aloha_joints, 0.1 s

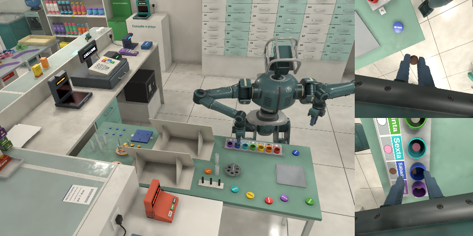R joints 109 73 -121 140 -95 78 -23, 281 -257 70, -4 0 -100, 100 -1 -4, 40. L joints 134 56 -109 134 -60 87 -64, 294 193 235, 0 0 -100, -67 74 0, 16. Torso joints 425. Base. Camera 1723 -478 1335, -80 -10 -60, -9 99 -6
[2.333, 0.977, -1.896, 2.334, -1.052, 1.525, -1.124, 0.15, 1.897, 1.268, -2.113, 2.452, -1.653, 1.361, -0.396, 0.37, 0.425, 0.000, 0.000, 0.000]

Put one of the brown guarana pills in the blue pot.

[2.249, 0.847, -1.909, 2.326, -1.119, 1.418, -1.034, 0.12, 1.872, 1.283, -2.124, 2.474, -1.635, 1.375, -0.376, 0.37, 0.425, 0.000, 0.000, 0.000]
